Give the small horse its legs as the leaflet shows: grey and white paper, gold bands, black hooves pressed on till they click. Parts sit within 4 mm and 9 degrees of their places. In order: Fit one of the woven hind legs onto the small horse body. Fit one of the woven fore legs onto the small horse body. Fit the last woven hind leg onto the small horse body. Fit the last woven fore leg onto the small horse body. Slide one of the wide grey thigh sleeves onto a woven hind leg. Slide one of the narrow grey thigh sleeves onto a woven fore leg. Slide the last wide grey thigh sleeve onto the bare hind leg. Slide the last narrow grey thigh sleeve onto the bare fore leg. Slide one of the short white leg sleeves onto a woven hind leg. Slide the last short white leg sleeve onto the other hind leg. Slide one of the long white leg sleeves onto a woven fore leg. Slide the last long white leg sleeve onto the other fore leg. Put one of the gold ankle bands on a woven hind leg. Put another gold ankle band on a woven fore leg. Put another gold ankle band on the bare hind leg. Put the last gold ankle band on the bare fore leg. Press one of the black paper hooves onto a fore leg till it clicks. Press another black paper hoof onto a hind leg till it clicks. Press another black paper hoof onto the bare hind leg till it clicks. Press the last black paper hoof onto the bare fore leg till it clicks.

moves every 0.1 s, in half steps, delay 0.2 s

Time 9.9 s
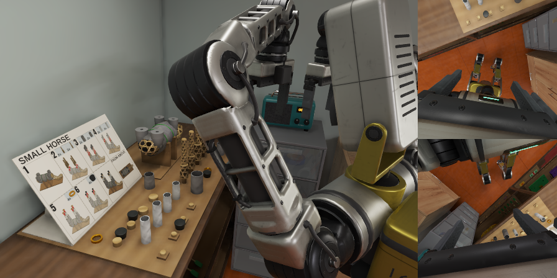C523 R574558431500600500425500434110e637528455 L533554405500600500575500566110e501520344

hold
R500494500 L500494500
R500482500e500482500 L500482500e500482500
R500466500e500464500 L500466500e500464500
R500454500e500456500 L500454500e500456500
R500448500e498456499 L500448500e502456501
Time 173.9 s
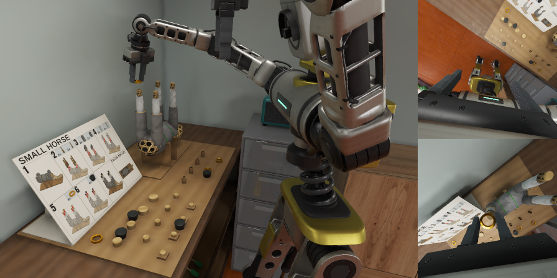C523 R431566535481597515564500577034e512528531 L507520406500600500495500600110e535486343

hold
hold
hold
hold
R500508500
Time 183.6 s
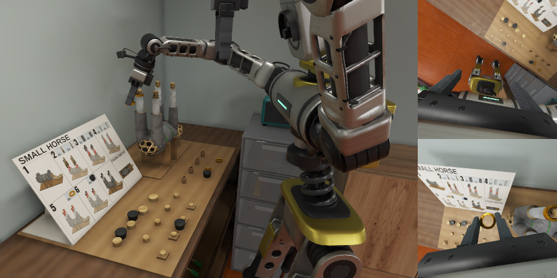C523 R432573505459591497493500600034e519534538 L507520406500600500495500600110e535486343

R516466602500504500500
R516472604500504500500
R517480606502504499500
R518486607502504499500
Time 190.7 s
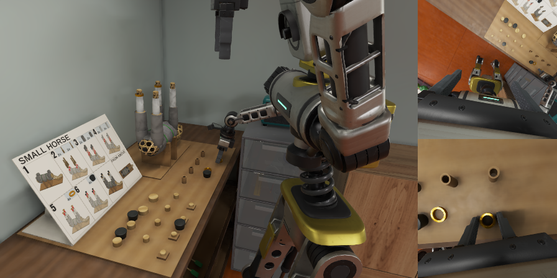C523 R516661557476597504518500598041e594580537 L507520406500600500495500600110e535486343

R500500500500500500497
hold
R500500500500500500497
hold
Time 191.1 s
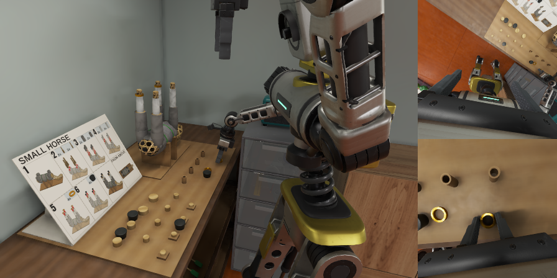C523 R516661557476597504518500598035e594580537 L507520406500600500495500600110e535486343

R500500500500500500497
hold
hold
R500500500500500500497
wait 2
R500484500e504498499
R498466501e508492500
R491452497e507488502
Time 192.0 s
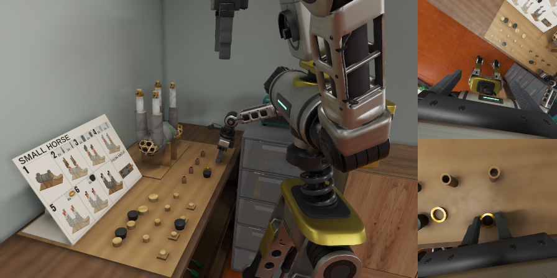C523 R516660557476597504518500598033e594580537 L507520406500600500495500600110e535486343

R481442491500502500500e498484509
R471424488500508500500e491482513
R464410486500514500500e484484515
R457406484500516500500e474488518
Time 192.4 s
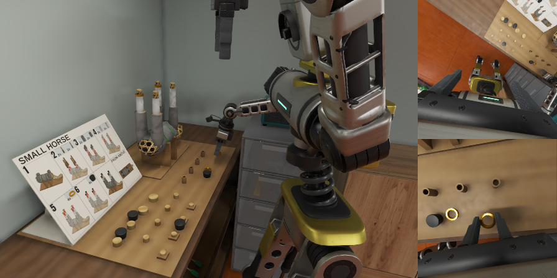C523 R512646556476597505520500598033e594577538 L507520406500600500495500600110e535486343

R456406484500516500500e467486522
R455406482500518500500e457482525
R454408480499520498500e450480528
R451410481500520500500e442476530
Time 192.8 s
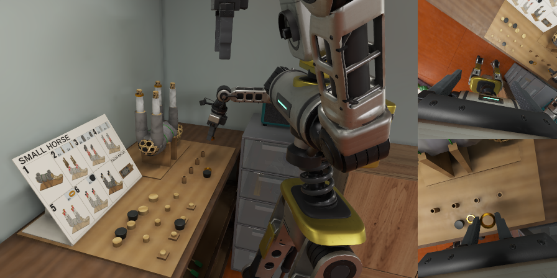C523 R503625552477597508533500595033e588574543 L507520406500600500495500600110e535486343

R451410481498520501500e433470528
R448412480498522501500e431462527
R446412479500522500500e424450525
R445414477500522500500e425444521
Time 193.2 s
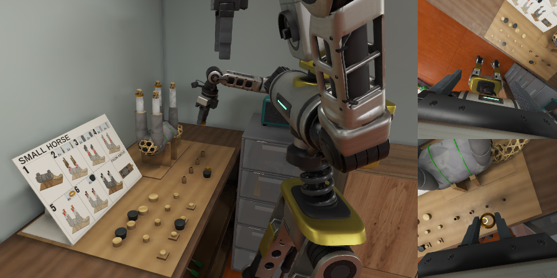C523 R492605548478597511547500588033e574567549 L507520406500600500495500600110e535486343

R443416477500522500500e423436515
R439420477500520500500e419430508
R436422473500520500500
R433424472500520500500
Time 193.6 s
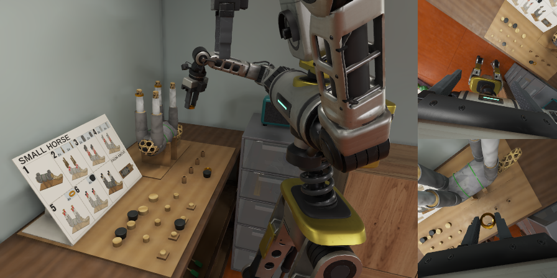C523 R479587543481597515561500579033e557553552 L507520406500600500495500600110e535486343

R431428471500518500500
R424434469500516500500e422420471
R421444467500516500500e420426462
R424462471501512502500e430444461
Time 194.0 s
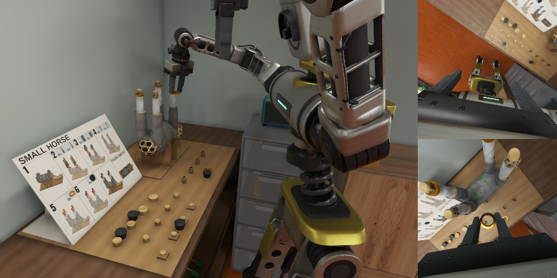C523 R464571536484597517572500570033e539537548 L507520406500600500495500600110e535486343

R433486472501508502500
R455502482
R476514490
R491512497
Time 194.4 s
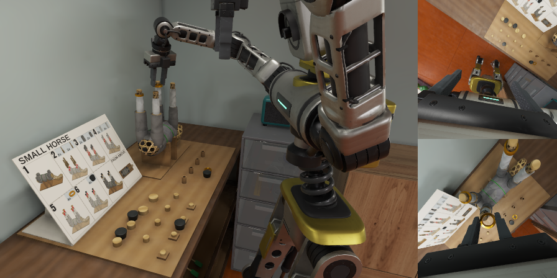C523 R450567530485597519577500564033e526528541 L507520406500600500495500600110e535486343

R498504499500500500500
R500500500
hold
hold
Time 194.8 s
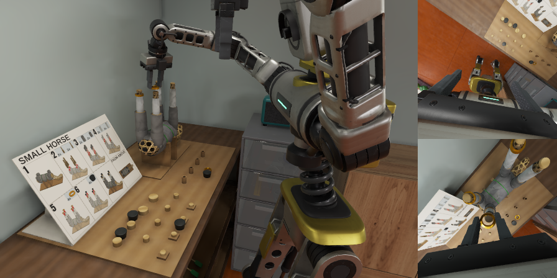C523 R448568530485597519577500564033e525528540 L507520406500600500495500600110e535486343

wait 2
R502508499
R502518499
R502524501
R500524500
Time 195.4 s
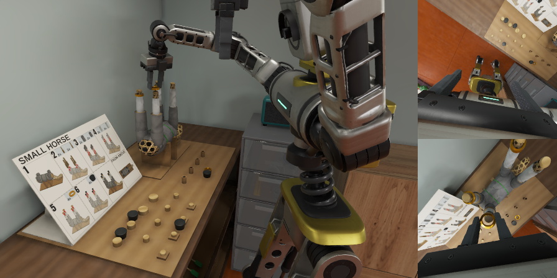C523 R449570530485597519576500564033e525529541 L507520406500600500495500600110e535486343

R500524500
R500522500
R500518500
R500514500
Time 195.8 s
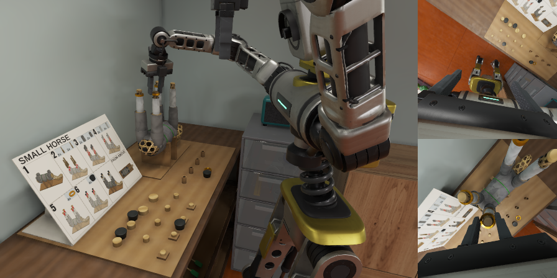C523 R449575530484597519577500564033e526531541 L507520406500600500495500600110e535486343

R500508500
hold
R500500500
hold
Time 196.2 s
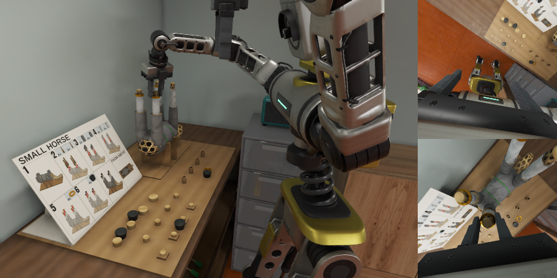C523 R449577530484597519577500564033e526531542 L507520406500600500495500600110e535486343

R500500500500500500517
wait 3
R501502498
R509512489
R519524480500502500500
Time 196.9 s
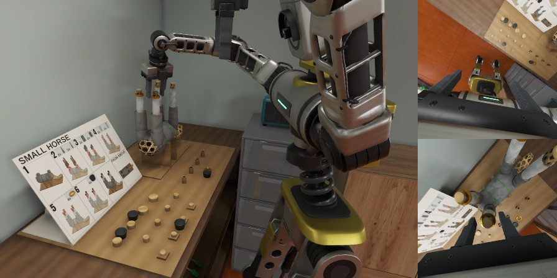C523 R449577530485597519577500564050e526531542 L507520406500600500495500600110e535486343

R531540466502506499500
R543552454502512501500
R550562452502516501500
R555568454504520501500
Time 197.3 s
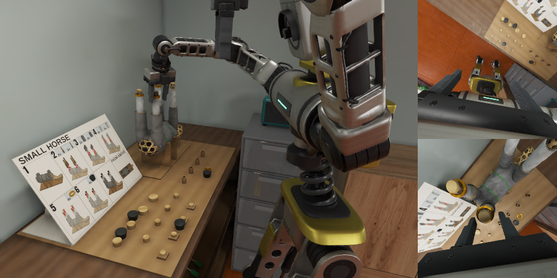C523 R454584524485597520579499562050e528534544 L507520406500600500495500600110e535486343

R555572461505522503500e506512505
R557576468505522503500e503512503
R560576476504522501500e501524504
R560578484504524501500e502534506
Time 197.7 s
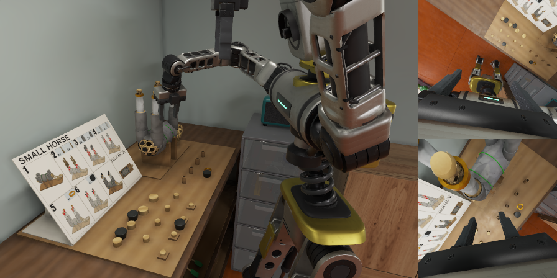C523 R466599514487596526587499549050e529538545 L507520406500600500495500600110e535486343

R560580497505524503500
R560580505505524503500
R561580515504524501500
R559578524504524501500e520538511
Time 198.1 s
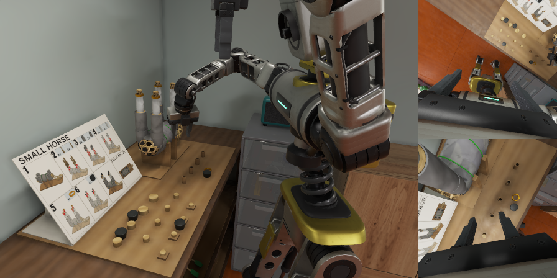C523 R479616512490594532594499533050e531545546 L507520406500600500495500600110e535486343

R556576533505524503500e528538510 Le501502502
R552574541505522503500e532532509
R550572548504520501500e531528507
R548570555504518501500e530518508
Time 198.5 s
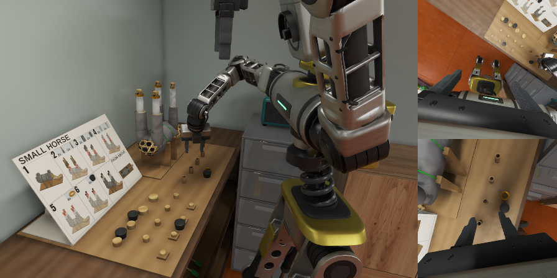C523 R492634518495593537599499515050e536552549 L507520406500600500495500600110e535486343

R542562556504516501500e529514506
R533552553502512501500
R522540539
R511526524
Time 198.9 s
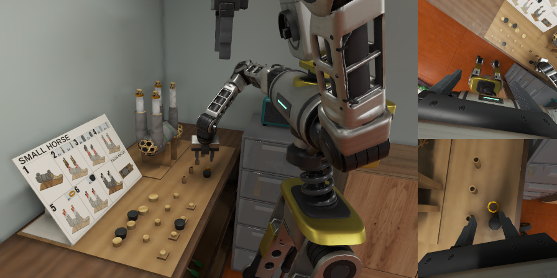C523 R502648530500592540600499502050e542556550 L507520406500600500495500600110e535486343

R505512511500500500500
hold
hold
hold
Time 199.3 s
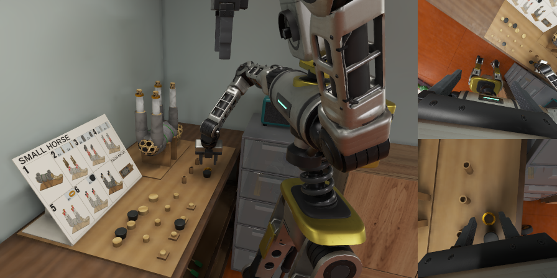C523 R504653534500591540600500500050e543556550 L507520406500600500495500600110e535486343

hold
R500512500500500500497
R500524500
R500528500500500500497
R500526500
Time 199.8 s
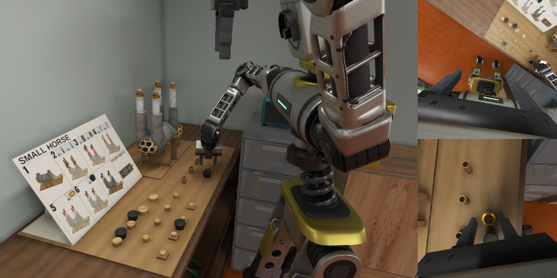C523 R504656534500591540600500500047e542557550 L507520406500600500495500600110e535486343

R500520500500500500497
R500516500500500500496
R500510500
hold
